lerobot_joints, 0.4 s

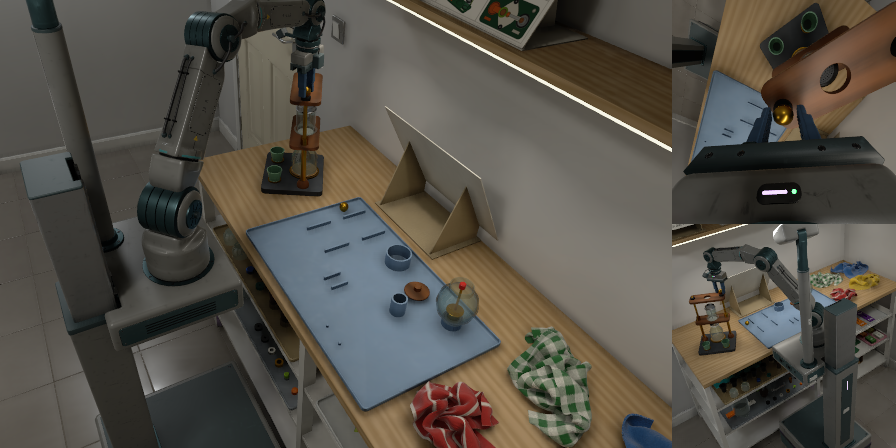R joints -42 31 -18 70 9 81 81, 551 294 354, -1 0 -100, 83 55 -1, 36. Torso joints 602. Base. Camera -140 -964 1024, 43 65 -63, 86 -51 7
{"j1.pos": -41.9, "j2.pos": 31.0, "j3.pos": -18.0, "j4.pos": 70.1, "j5.pos": 9.2, "j6.pos": 80.8, "j7.pos": 81.2, "grip.pos": 33, "t1.pos": 602.2, "forward.pos": 0.0, "left.pos": 0.0, "turn_left.pos": 0.0}

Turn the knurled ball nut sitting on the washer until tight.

{"j1.pos": -35.6, "j2.pos": 30.0, "j3.pos": -7.6, "j4.pos": 70.4, "j5.pos": 3.9, "j6.pos": 80.1, "j7.pos": 34.6, "grip.pos": 33, "t1.pos": 602.2, "forward.pos": 0.0, "left.pos": 0.0, "turn_left.pos": 0.0}
